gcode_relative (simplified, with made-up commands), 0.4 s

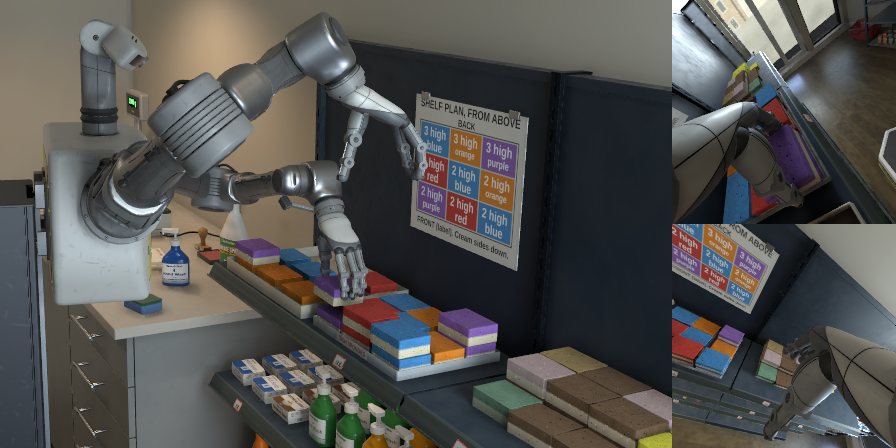R 465 -314 417, 0 0 -100, 100 0 0, 104, tips 9 -10 133, 25 112 135, 7 113 135, -11 113 131. L 530 87 93, 0 0 -100, -19 98 0, 92, tips 10 3 134, 25 -105 135, 6 -105 135, -11 -106 132. Base. Camera -84 -1800 733, 30 92 -25, 95 -30 3

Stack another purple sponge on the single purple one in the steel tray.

T2 G91 G1 X1.4 Y1.0 Z-17.8 A-0.1 B-0.4 C0.5 S90.5
